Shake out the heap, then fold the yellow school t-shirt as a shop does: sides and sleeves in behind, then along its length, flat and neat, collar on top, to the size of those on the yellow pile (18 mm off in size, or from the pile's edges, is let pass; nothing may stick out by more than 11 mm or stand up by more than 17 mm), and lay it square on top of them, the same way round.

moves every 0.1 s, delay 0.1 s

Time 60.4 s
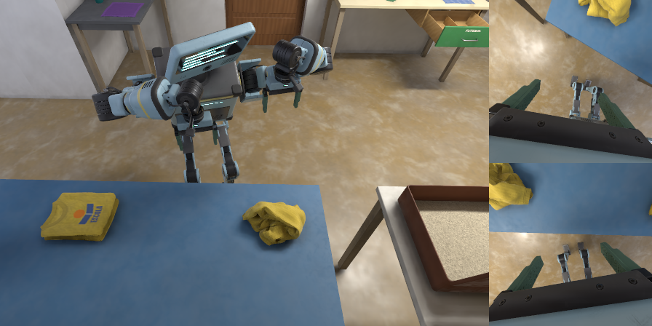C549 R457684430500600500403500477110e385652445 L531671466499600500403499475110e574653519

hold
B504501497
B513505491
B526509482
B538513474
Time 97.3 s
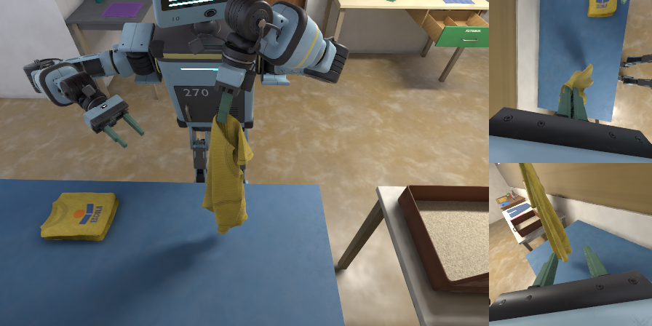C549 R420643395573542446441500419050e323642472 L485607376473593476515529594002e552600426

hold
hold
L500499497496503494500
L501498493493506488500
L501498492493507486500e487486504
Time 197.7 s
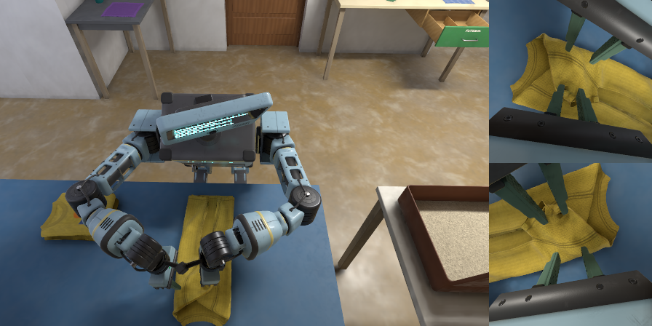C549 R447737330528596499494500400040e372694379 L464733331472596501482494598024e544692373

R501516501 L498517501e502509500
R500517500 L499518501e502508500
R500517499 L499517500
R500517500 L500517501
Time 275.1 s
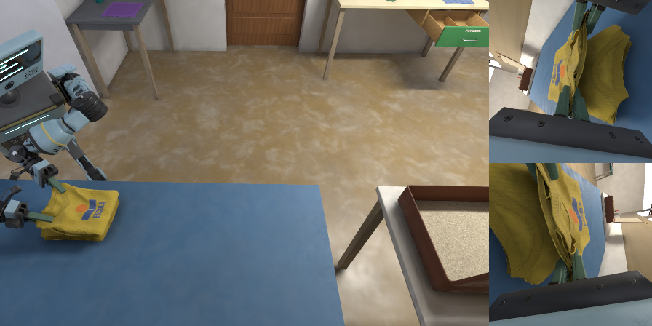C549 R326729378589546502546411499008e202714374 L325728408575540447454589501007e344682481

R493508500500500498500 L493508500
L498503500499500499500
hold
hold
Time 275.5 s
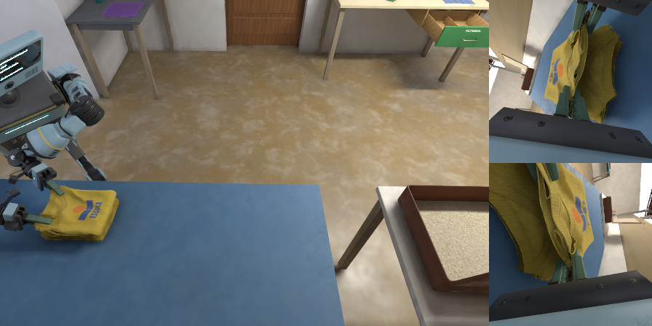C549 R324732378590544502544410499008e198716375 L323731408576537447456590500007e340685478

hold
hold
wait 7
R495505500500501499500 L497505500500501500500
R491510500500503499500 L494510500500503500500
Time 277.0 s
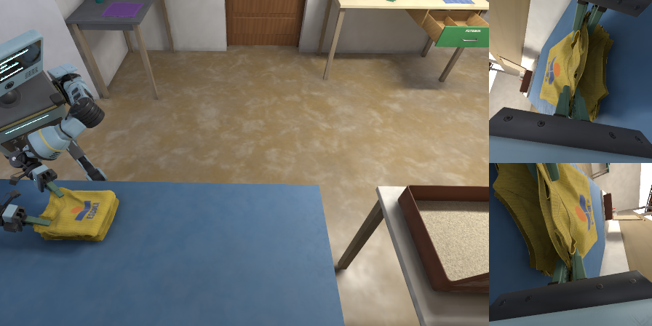C549 R321736378590544500544410498008e195718375 L321735408575537445456590502007e340687477

R498502500500501500500
hold
hold
hold
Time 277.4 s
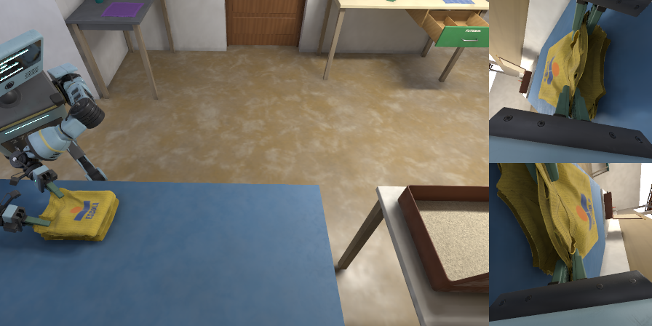C549 R320736378590544499544410497008e194719376 L320736408574538444456590502007e340687477

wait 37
R500500500500499500500 L499501500500499500500
R501500500500498500500 L498501501500498500500e495498497
R501500499499497500500 L497500501500497500500
R500500500499497500500
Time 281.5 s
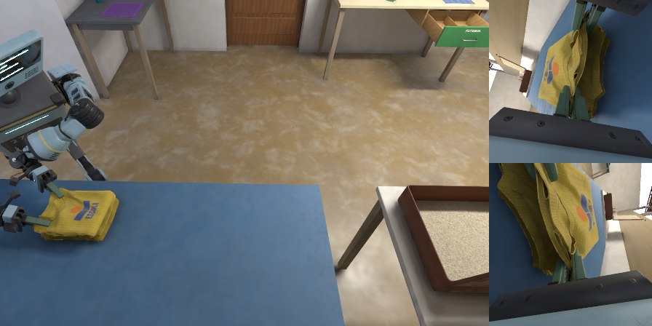C549 R320736378590544500544410498008e194718375 L320736408575538446456590502007e339687477

L499500500500499500500
hold
hold
R501499500500500500516 L500499500500500500517
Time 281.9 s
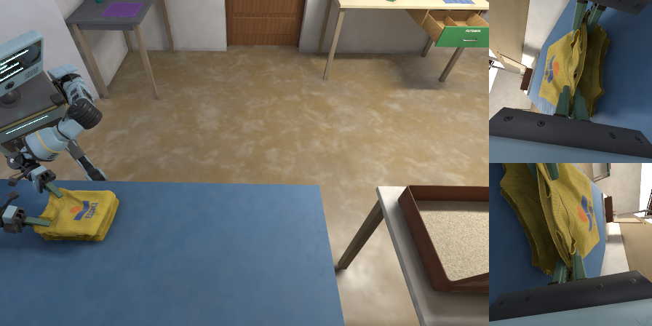C549 R320736378590544502544410500008e194718375 L319736408576538447456590501007e338687476

L500498500
R500499500 L501498500
R500502500 L501498499
hold
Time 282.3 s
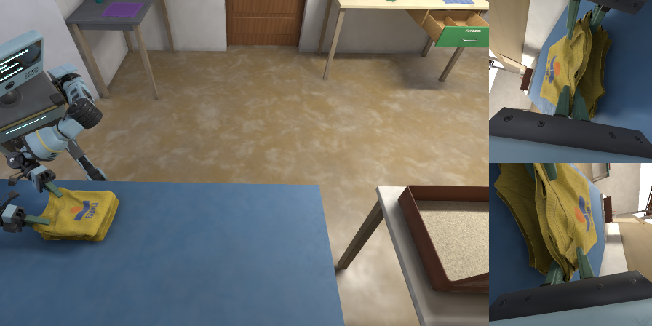C549 R321735378590543502543410500024e195718375 L320735408576538447456590501007e338687476

R499501500 L499499500
R494499500 L494498503
R488496500 L489496505e491490496
R484494500 L486494505e488483497
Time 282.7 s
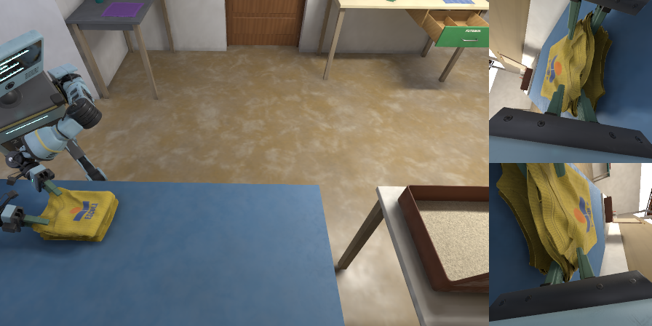C549 R319735378590544502544410500024e194718375 L318734409576538447456590501024e338686476

R484493500 L486493505
R484494500 L485494506e495503496
R484493500 L485493506e498511496
R483493500 L484493507e497514495
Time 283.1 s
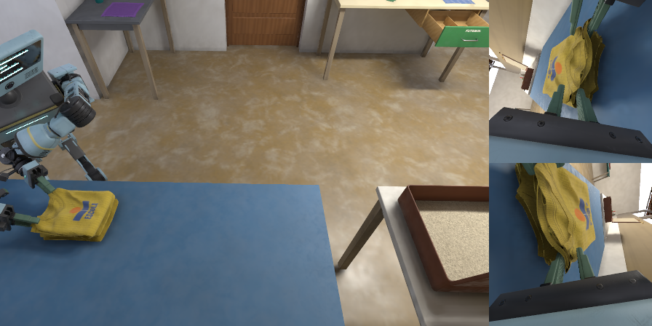C549 R312732378590544502544410500024e187715376 L311731411576538447456590501024e333683474

R483494501e484492503 L485494506e496513495
R490496500 L491496503e497507497
hold
R500501500
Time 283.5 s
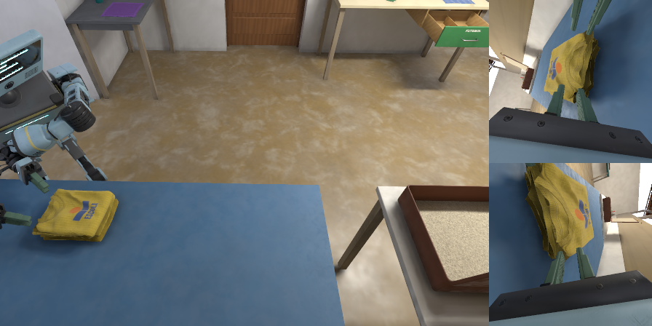C549 R306730378590544502544410500024e180712377 L306729413576538447456590501024e332688472

L500500500
hold
hold
R503492499500502503540 L504493500505503502540e505486505
R507485498500504507540 L508486501510505503540e511473513
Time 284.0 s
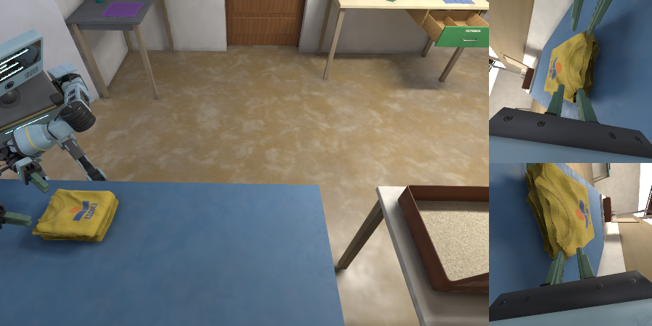C549 R306730378590544502544410500024e180712377 L306729413576538447456590501024e332688472

R508482498500505508540 L510482502511506504540e512470516
R508482498500506508540 L509483501511506504540e511471517
R507483498500506509540 L509484501512507504540e513477518
R507481497500505508537 L509482502512507504540
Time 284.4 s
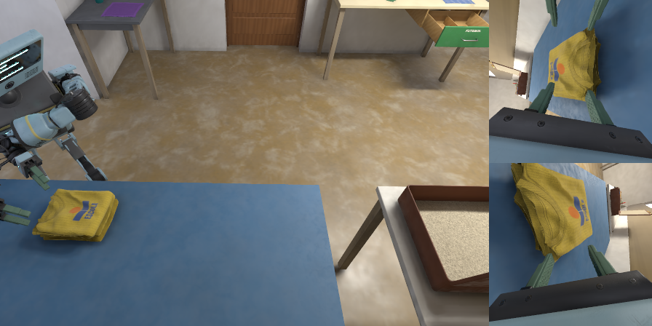C549 R309724377585552497552415496065e187708375 L309723414570548448453587516060e337676479

R507482498500505508500 L509483502512506504529
R507483498500505509500 L510484501511505504500
R510485498502506511500 L516485497511504507500
R512487498504508513500 L521487493511502510500
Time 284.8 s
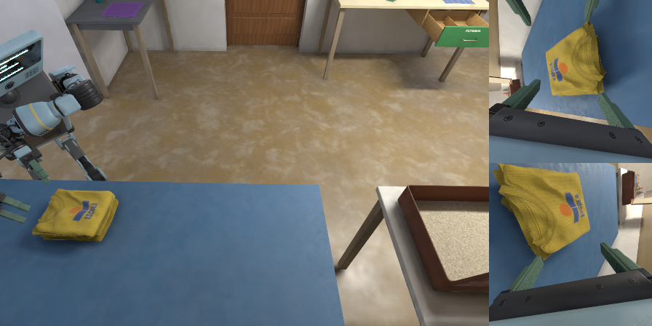C549 R312716376577563490562422492110e197702373 L313716414562562451450578536110e343670486

R513488499505508515500 L524489491510501512500
R512488499506508515500 L523489491510502512500
R511488500505508515500 L523488491510502512500
R511488500505508515500 L523487491510501512500
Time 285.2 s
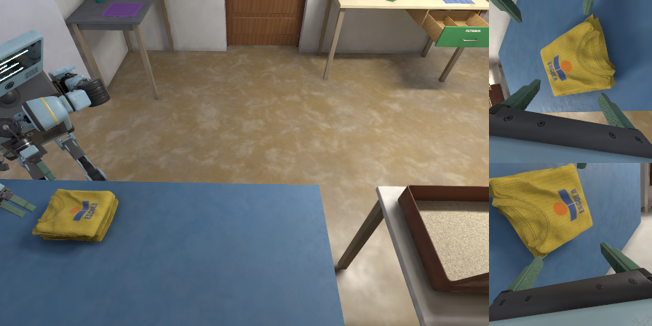C549 R318709375559580487576440477110e214693375 L323709411547580462439560551110e348671490

R512487499505508515500 L523487491510501511500
R511487499505508515500 L522488491510502511500
R511487500505508515500 L522488492510501511500
R511487500505508515500 L522487492510501511500
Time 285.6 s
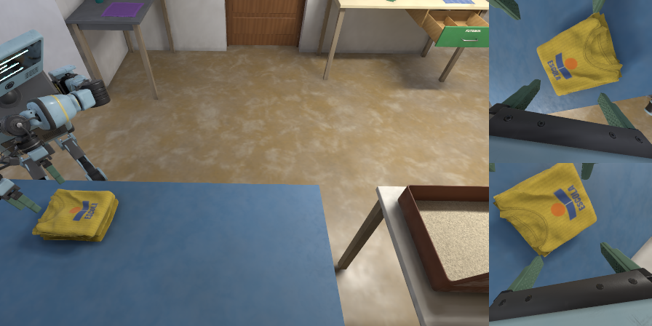C549 R322703375538592488584461464110e231683381 L333703407530592475431539561110e348672489

R510488500504507513500 L520488493509501510500
R509489500503506512500 L517489493508501509500
R506491500503505510500 L514491495507501507500
R503495500 L508495497
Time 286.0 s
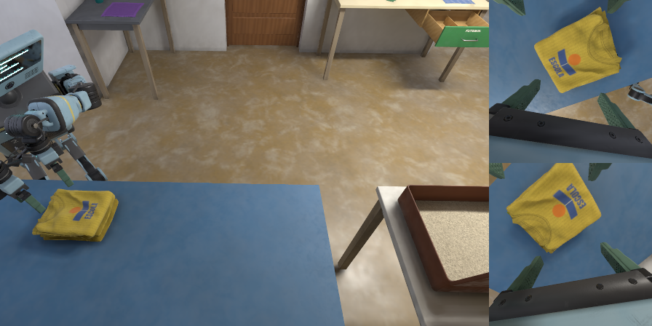C549 R327698376516598492586482453110e249675393 L342698404513598488427518566110e340672483

R501499499 L503499499
L501500500500499500500
hold
L500500500500500500500
